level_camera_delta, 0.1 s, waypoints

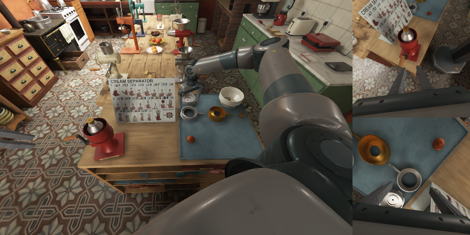R 86 636 645, 0 100 -1, -86 -1 -51, 128. L -580 470 261, 40 87 30, 60 0 -80, 36. Base. Head -32 50. Camera 1602, 0 77 63, 100 0 0

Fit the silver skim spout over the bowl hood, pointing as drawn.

R508556504501498500500 L500500500500500500500 B500500500 E500500
